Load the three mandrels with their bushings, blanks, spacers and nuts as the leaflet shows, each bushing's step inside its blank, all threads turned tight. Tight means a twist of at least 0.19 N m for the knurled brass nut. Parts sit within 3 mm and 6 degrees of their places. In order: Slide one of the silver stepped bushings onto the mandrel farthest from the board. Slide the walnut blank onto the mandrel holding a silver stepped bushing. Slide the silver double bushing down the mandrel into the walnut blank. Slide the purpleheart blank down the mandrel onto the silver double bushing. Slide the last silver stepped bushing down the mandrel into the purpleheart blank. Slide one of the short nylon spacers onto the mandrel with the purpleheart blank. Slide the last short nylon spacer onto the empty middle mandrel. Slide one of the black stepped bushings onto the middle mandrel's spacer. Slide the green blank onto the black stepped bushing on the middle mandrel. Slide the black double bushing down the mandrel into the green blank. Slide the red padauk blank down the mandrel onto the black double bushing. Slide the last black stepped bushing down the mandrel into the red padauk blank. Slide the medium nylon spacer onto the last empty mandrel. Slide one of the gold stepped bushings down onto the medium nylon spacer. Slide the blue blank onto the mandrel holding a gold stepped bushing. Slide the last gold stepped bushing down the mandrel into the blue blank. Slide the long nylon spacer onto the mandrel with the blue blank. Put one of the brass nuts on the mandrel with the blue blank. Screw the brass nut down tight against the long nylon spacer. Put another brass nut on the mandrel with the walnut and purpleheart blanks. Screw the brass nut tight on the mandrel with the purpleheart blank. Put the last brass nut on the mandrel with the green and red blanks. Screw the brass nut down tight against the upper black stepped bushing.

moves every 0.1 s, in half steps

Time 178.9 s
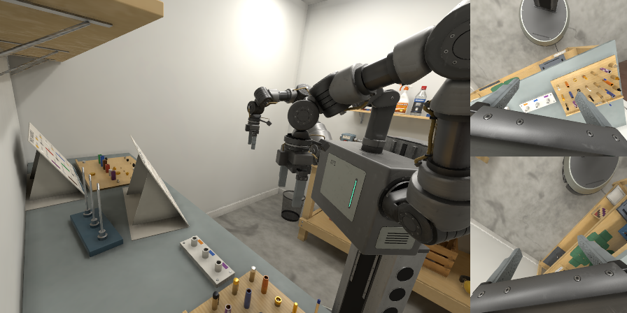C516 R529570549500600500509500400110e591493556 L542564385500600500509500400110e581473334

hold
R500496500 L500498500
R500490500e500490500 L500490500e500490500
R500480500e500480500 L500478500e500478500
R500468500e500468502 L500468500e500466500
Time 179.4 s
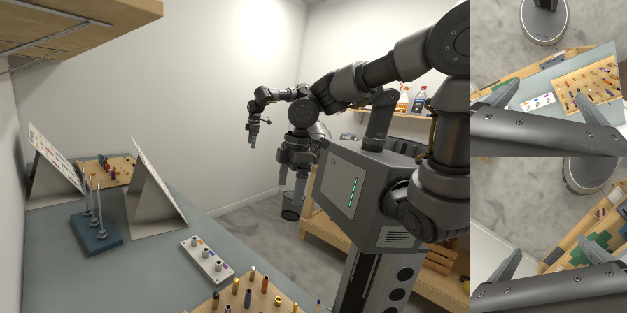C516 R529569549500600500509500400110e591491556 L542563385500600500509500400110e582471334

R502460500e500460500 L502460500e500460500
R500450500e502452498 L502450500e502454500
R500442500e501446494 L500442500e506452499
R500444498e501450496 L500446500e504452499
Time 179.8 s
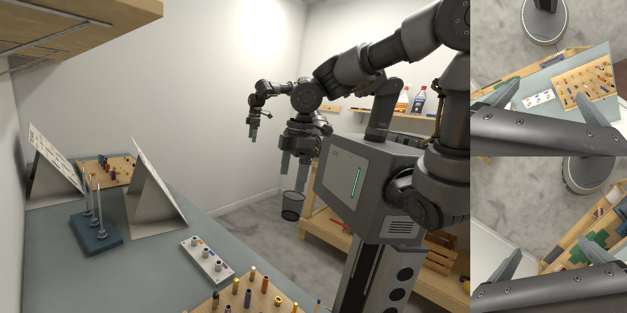C516 R529559549500600500509500400110e591482556 L542552385500600500509500400110e582463334

R502452498e500454500 L500452498e502454500
R500456500e500456502 L500456498e500454500
R500454502e500454500 L500454500e500454500
R500456500e500456500 L500456500e498454500
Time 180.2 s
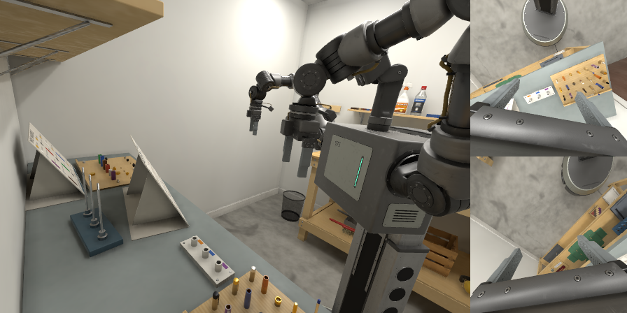C516 R529549549500600500509500400110e591473555 L542543385500600500509500400110e583454334

R502454500e500454500 L500454500e498454500
R500452498e500452500 L500452500e500454500
R500454500e500454500 L500454500e500454500
R500454500e500454500 L500454500e500454500
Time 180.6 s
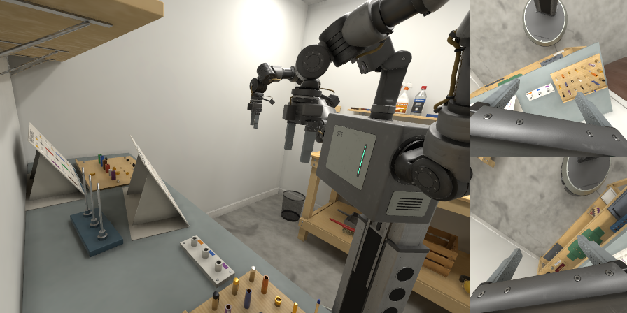C516 R529541549500600500509500400110e591464555 L542535385500600500509500400110e582445334

R500456500e500456502 L500456500e498454500
R500454500e500454500 L500454500e500454500
R500454500e500454500 L502454500e500454500
R500452500e500452500 L502454500e500454500
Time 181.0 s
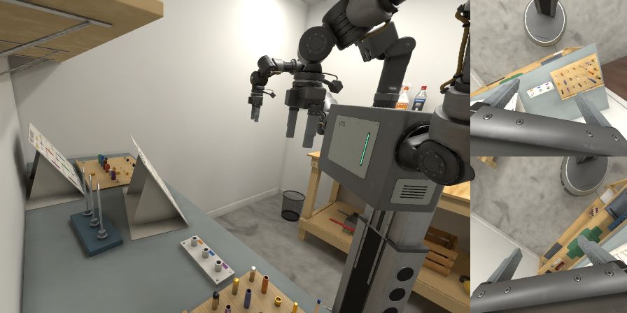C516 R529533549500600500509500400110e591455555 L542526385500600500509500400110e582436334

R500454498e500454500 L500454500e500454500
R502458498e500456502 L500458498e498456500
R500454500e500454500 L500454498e500454500
R500452500e500452500 L500452500e500452500
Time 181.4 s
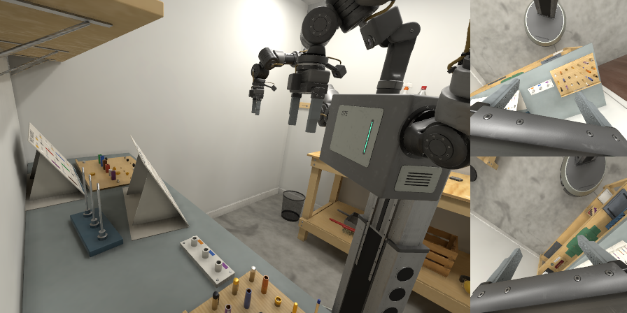C516 R529522549500600500509500400110e591446556 L542516384500600500509500400110e582427334

R500450500e500452500 L500452500e500452500
R502456500e500456502 L500456500e498454500
R500460500e499458504 L502462500e496456501
R500470500e499464506 L500470500e494460499
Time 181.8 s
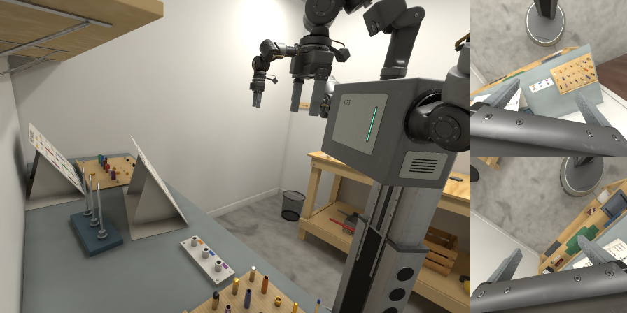C516 R529513549500600500509500400110e591437556 L542507385500600500509500400110e582418334

R500482500e499476504 L500480500e494474499
R500492500 Le498488500
hold
hold
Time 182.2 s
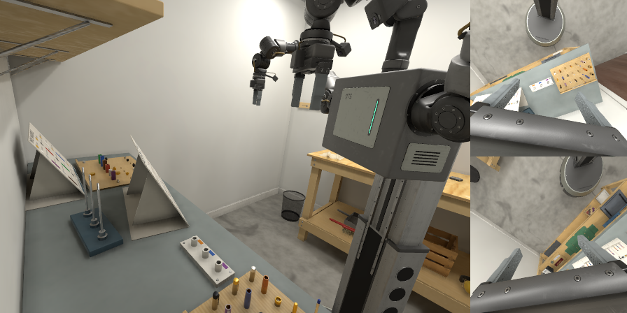C516 R529511549500600500509500400110e591434556 L542505385500600500509500400110e581414334

hold
hold
B500500495
B500500488
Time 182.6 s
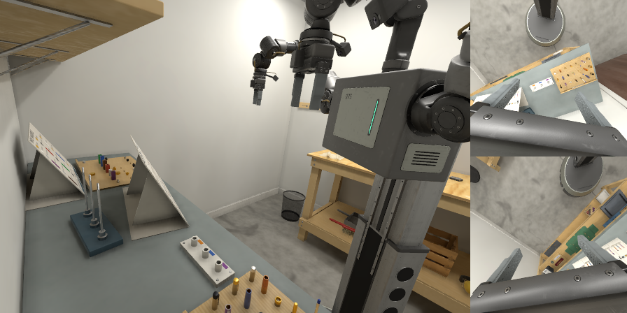C516 R529511550500600500509500400110e592434556 L541505385500600500508500400110e581414334

B500500479
R502500502 B500500470
R503500504 B500500462
B500500455
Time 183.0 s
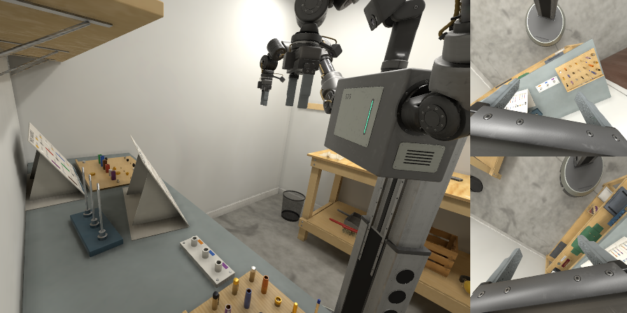C516 R542511559500600500499500400110e603434559 L538505394500600500498500400110e574414338

R502500501 L500498502 B500500448
B500500441
R503500501 L501500502 B500500435
B500500431
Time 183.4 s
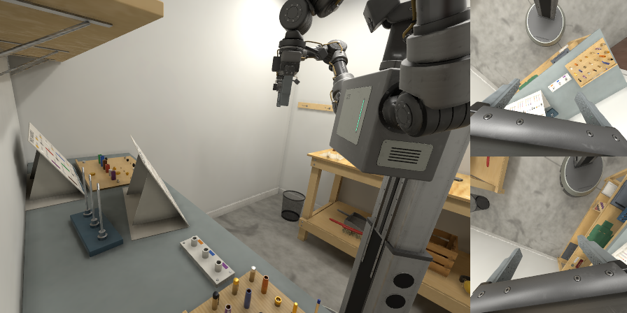C516 R567511572500600500481500402110e626434562 L534505411500600500481500402110e560414349

B500500426
B500500422
R502498499 B500500418
B500500417
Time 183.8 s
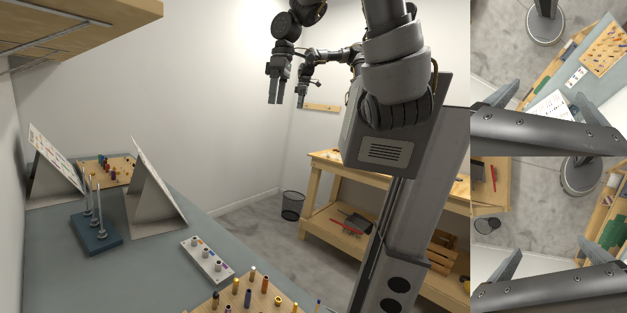C516 R604511583500600500459500409110e657434559 L533505434500600500458500409110e545414367

B500500416
B500500415
B500500416
B500500418
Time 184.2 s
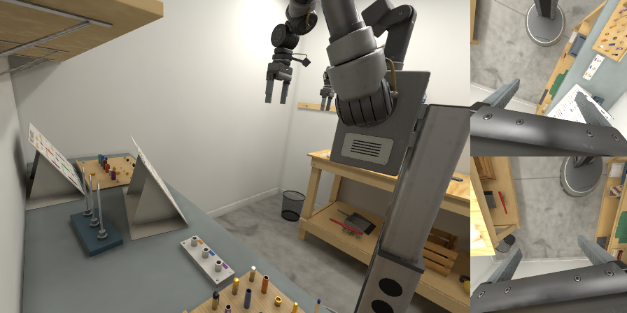C516 R643511585500600500438500422110e690434548 L538505457500600500437500422110e533414390

B500500419
B500500422
B500500426
B500500431
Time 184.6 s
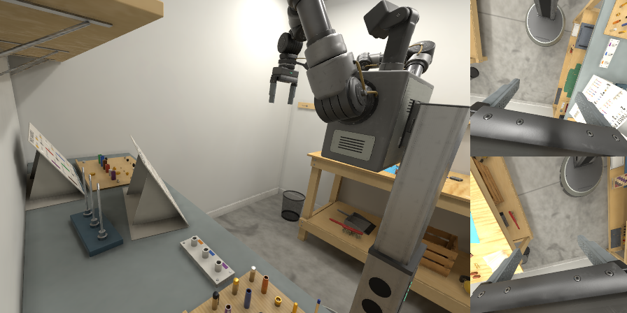C516 R679511577500600500421500438110e716434531 L548505477500600500421500438110e527414413

B500500436
B500500442
B500500448
B500500455
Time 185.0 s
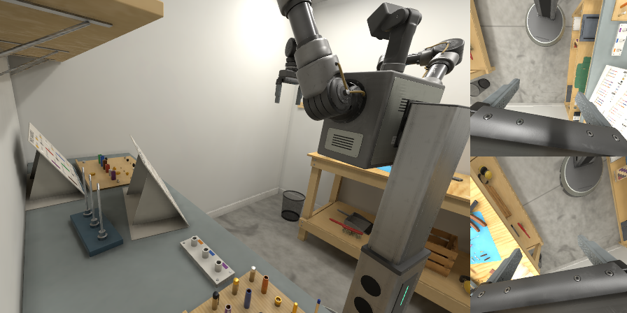C516 R704511567500600500412500452110e734434514 L558505490500600500412500452110e527414431

R498500499 B500500463
R496500501 B500500472
L496500499 B500500480
B500500488
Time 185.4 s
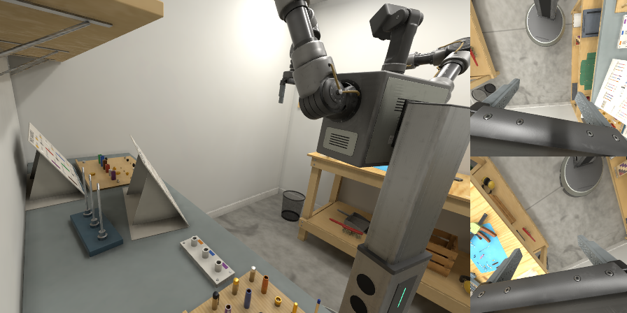C516 R714511561500600500409500459110e741434504 L563505495500600500409500459110e528414441

R496498499 L496500497
B505500503
B511500509
B519500515
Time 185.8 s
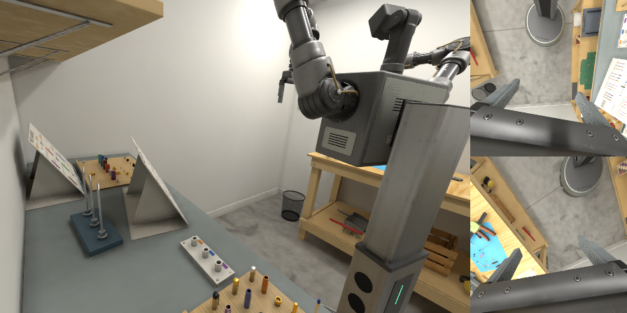C516 R712511563500600500409500458110e740434507 L561505496500600500409500458110e527414442

B526500520
B533501525
R494502509 B539501530
B545501534
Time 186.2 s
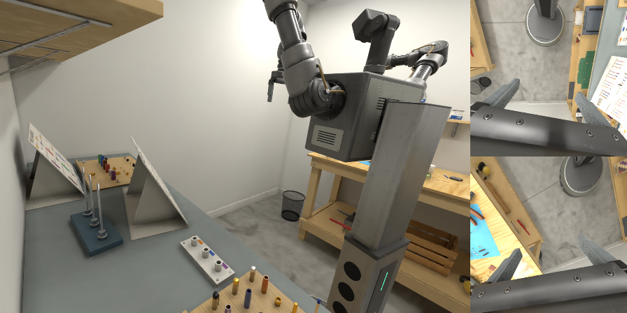C516 R694511584500600500413500451110e728434526 L549505505500600500413500451110e520414447

B551502537
L496500501 B556502542
R495500503 B561503545
B564503547
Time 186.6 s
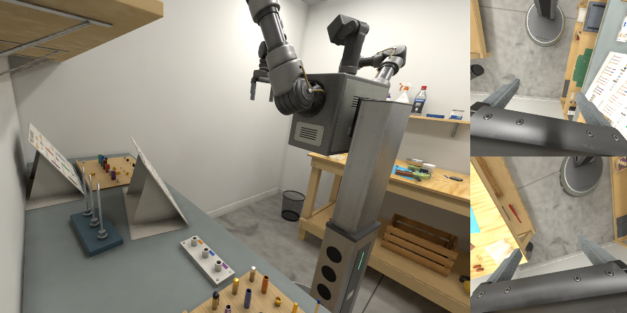C516 R662511613500600500420500440110e704434558 L529505515500600500420500440110e508414454

B568503550
B571503551
B573504554
B573504554
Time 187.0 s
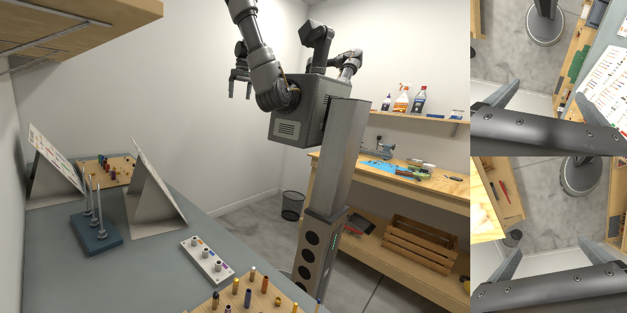C516 R618511642500600500430500429110e669434595 L501505525500600500430500429110e491414461

L498500496 B574504554
B574504553
B572504553
B572504552
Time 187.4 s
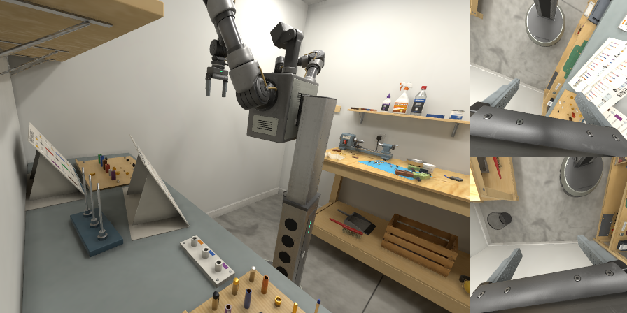C516 R574511663500600500441500419110e626434626 L475505530500600500441500420110e472414465

B569503550
B566503547
B562503546
B558503543
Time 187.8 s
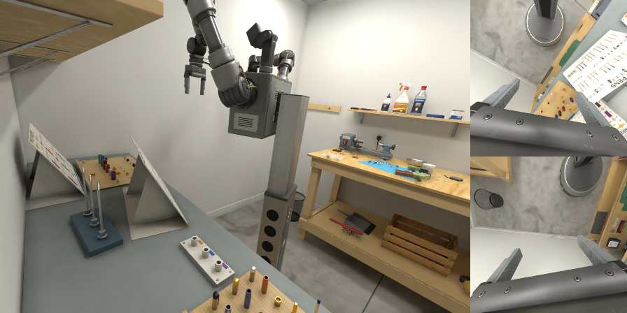C516 R527511677501600500453500412110e583434649 L448505532500600500453500412110e454414467

B552502538
B546502533
L506498498 B541502530
B535501525
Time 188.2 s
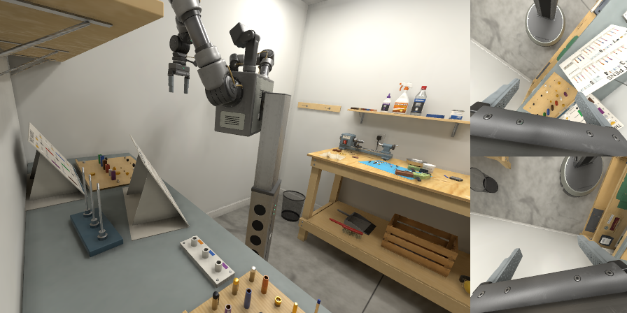C516 R488511683501600500464500407110e550434661 L427505530500600500464500407110e442414466

R506498498 B528501518
B521501514
B513501510
R508498497 L507498500 B506501505
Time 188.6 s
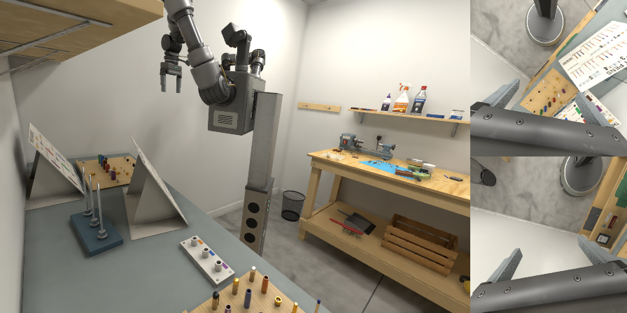C516 R475511685501600500467500406110e536434665 L419505529500600500467500406110e435414466

hold
hold
hold
hold
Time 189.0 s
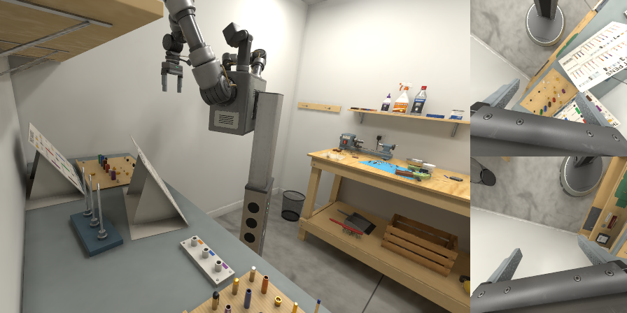C516 R476511684500600500467500406110e536434665 L420505529500600500467500406110e435414467

hold
hold
hold
hold
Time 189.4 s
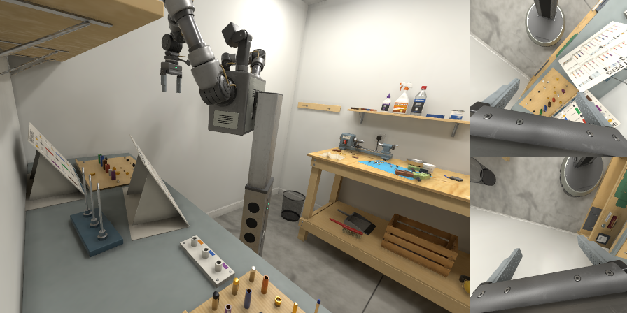C516 R475511684500600500467500405110e535434665 L420505529500600500467500406110e435414466

hold
hold
B500500500
E513504
